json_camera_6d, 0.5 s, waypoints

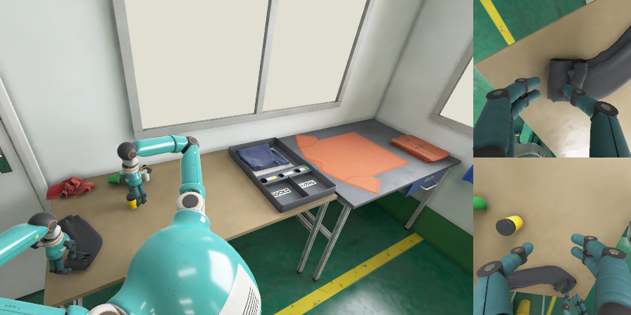R -432 171 1081, -8 83 55, 68 45 -58, 59, tips 0 -39 145, 12 37 147, -12 38 147. L -613 384 920, -8 77 63, 0 -64 77, 35, tips 0 26 145, 12 -26 147, -12 -26 147. Base. Camera 1727, 8 -83 -55
{"right": {"position": [-0.432, 0.171, 1.081], "rotation": [0.729, -0.327, 0.601, 0.680, 0.446, -0.582], "gripper": 0.059, "thumb": [0.000, -0.039, 0.145], "index": [0.012, 0.037, 0.147], "middle": [-0.012, 0.038, 0.147]}, "left": {"position": [-0.613, 0.384, 0.920], "rotation": [-0.997, -0.059, -0.047, 0.001, -0.637, 0.771], "gripper": 0.035, "thumb": [0.000, 0.026, 0.145], "index": [0.012, -0.026, 0.147], "middle": [-0.012, -0.026, 0.147]}, "base": [0.000, 0.000, 0.000]}

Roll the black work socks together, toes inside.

{"right": {"position": [-0.432, 0.171, 1.081], "rotation": [0.729, -0.328, 0.601, 0.680, 0.446, -0.582], "gripper": 0.060, "thumb": [0.000, -0.039, 0.145], "index": [0.012, 0.038, 0.147], "middle": [-0.012, 0.038, 0.147]}, "left": {"position": [-0.615, 0.403, 0.933], "rotation": [-0.997, -0.060, -0.048, 0.001, -0.637, 0.771], "gripper": 0.025, "thumb": [0.000, 0.023, 0.146], "index": [0.012, -0.022, 0.146], "middle": [-0.012, -0.022, 0.146]}, "base": [0.000, 0.000, 0.000]}
